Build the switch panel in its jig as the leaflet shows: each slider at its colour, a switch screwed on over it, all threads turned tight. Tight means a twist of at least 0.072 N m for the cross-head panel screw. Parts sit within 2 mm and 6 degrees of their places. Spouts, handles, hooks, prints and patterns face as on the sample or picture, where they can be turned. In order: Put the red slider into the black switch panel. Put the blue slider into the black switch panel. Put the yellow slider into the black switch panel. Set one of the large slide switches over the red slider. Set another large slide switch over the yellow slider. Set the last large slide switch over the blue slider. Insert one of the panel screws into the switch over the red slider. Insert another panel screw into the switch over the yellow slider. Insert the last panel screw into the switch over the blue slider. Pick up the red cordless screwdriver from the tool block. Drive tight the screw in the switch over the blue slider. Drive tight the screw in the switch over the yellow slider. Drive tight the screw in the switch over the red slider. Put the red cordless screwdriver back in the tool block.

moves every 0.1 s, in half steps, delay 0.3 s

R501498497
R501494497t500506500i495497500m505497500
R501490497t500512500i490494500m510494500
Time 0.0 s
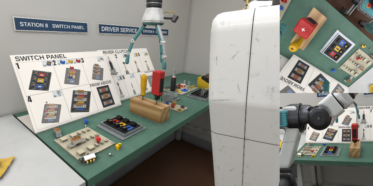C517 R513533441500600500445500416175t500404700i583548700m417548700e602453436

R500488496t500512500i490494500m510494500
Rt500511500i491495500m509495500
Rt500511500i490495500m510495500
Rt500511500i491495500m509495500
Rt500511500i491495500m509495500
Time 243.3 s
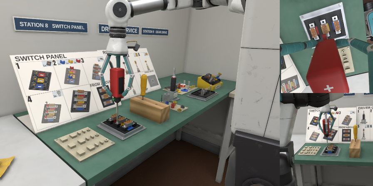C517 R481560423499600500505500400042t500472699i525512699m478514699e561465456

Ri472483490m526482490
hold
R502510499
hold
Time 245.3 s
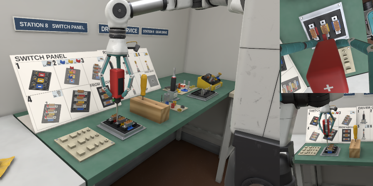C517 R481561423500600500502500400042t500472699i524513699m477513699e561465456

R501506497500502500500
hold
hold
Ri473482489
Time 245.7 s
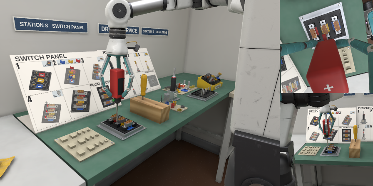C517 R481561423500600500502500400042t500472699i524513699m477513699e561465456

hold
hold
R501496497
hold
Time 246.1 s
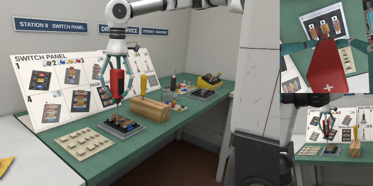C517 R481561423500600500501500400042t500472699i525513699m477514699e561466456

hold
Ri471484489m525480489
hold
hold
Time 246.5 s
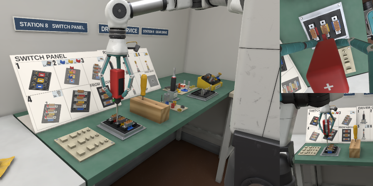C517 R481561423500600500501500400042t500472699i525512699m478514699e561466456

R499496498500494500500
R499496498500490500500
R499496498500486500500
R500496496500486500500
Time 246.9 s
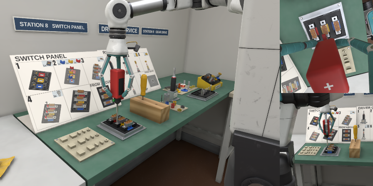C517 R482561423500600500502500400042t500472699i525512699m478514699e561466456

R500496496500488500500
hold
hold
hold
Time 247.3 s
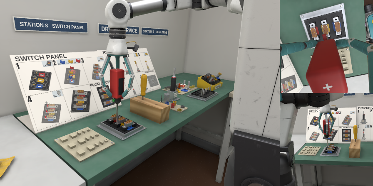C517 R481561423500600499510499400042t500472699i524513699m476513699e561466456

hold
R501492497
R501488497
R501480497
R497474499
R485468510501504502500
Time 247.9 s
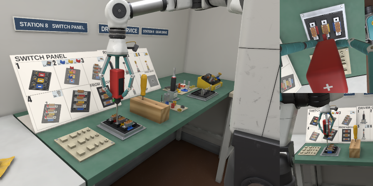C517 R481561423500600499512499401042t500472699i524513699m476513699e561466456

R470468524501508502500i473482489
R459474532501510502500
R459484534500510500500
R472500523
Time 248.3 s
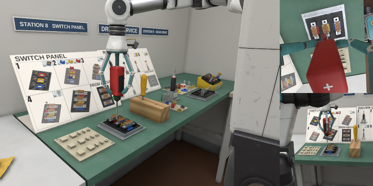C517 R481558424500600499511499401042t500472699i524513699m476513699e561465456

R487510511
R496512501
hold
hold
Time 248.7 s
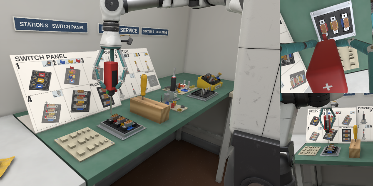C517 R474555429499600499506499400042t500471699i524513699m476513699e558465455

hold
hold
R500500496502500499500
R500506496504500499500
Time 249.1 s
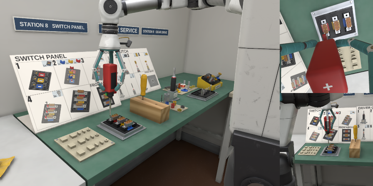C517 R474557430499600499506499400042t500471699i524513699m476513699e557466455

R500510494i473482489m527482489
R500510496
hold
hold
hold
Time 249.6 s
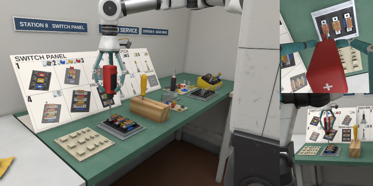C517 R474559430500600501506501400042t500471699i524513699m477513699e556466455

R500502496
R501508497e500500500
R501512497
R501514497500502500500
R501514497
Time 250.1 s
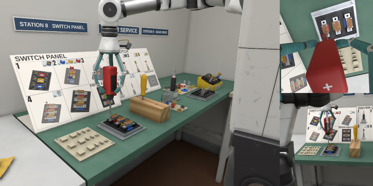C517 R474560430500600501506501400042t500471699i524513699m477513699e556466455

hold
hold
R502514499
hold
